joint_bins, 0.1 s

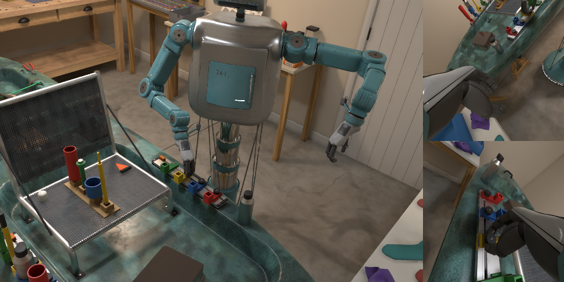R joints 7 29 -42 111 12 -59 20, 360 -109 29, 0 0 -100, 87 49 0, 20, tips 11 28 124, 24 62 125, 6 64 125. L joints 54 88 -58 104 96 -68 -26, 363 459 248, -24 20 -95, -73 61 31, 40, tips 15 -19 124, 24 -74 125, 6 -74 126. Torso joints 467. Base. Camera 1637 217 1066, -82 -15 -55, -22 97 6

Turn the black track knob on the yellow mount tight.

128 128 128 128 128 128 128 13 128 128 128 128 128 128 128 128 128 128 128 128 128 128 128 128 106 128 128 128 128 128 128 128 128 128 128 128 128 128
